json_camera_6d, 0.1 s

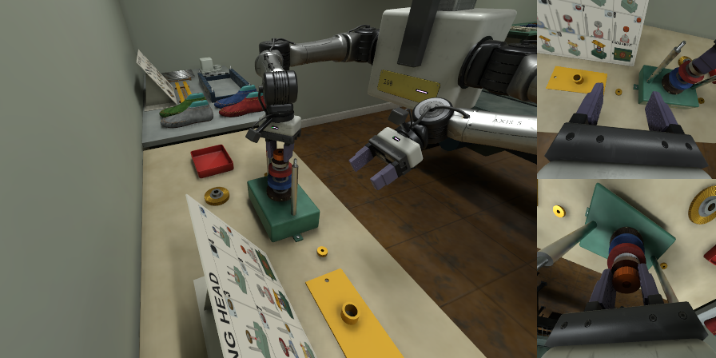R 31 -69 688, 4 80 59, -88 -26 40, 37. L 217 -16 566, -77 63 11, -34 -55 76, 66. Base. Camera 572, -4 -80 -60
{"right": {"position": [0.031, -0.069, 0.688], "rotation": [-0.472, 0.538, -0.698, -0.881, -0.256, 0.398], "gripper": 0.037}, "left": {"position": [0.217, -0.016, 0.566], "rotation": [-0.536, -0.552, -0.638, -0.341, -0.550, 0.763], "gripper": 0.066}, "base": [0.000, 0.000, 0.000]}

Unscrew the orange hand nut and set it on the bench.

{"right": {"position": [0.033, -0.069, 0.688], "rotation": [-0.177, 0.591, -0.787, -0.984, -0.076, 0.163], "gripper": 0.049}, "left": {"position": [0.218, -0.016, 0.566], "rotation": [-0.537, -0.552, -0.638, -0.341, -0.549, 0.763], "gripper": 0.066}, "base": [0.000, 0.000, 0.000]}
